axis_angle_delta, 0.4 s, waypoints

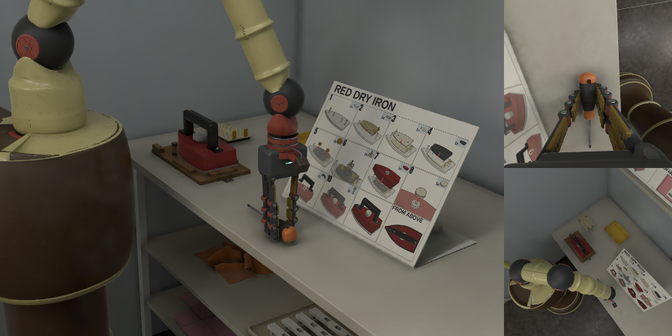R 310 -450 28, 0 -1 -100, -97 26 0, 32. Base. Camera -667 -1412 701, 63 68 -37, 74 -68 1

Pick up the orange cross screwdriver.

position: 1.5 5.5 4.3; rotation: -0.96 0.24 0.16 9.0; gripper: 0.0
base: 0.1 0.0 0.0
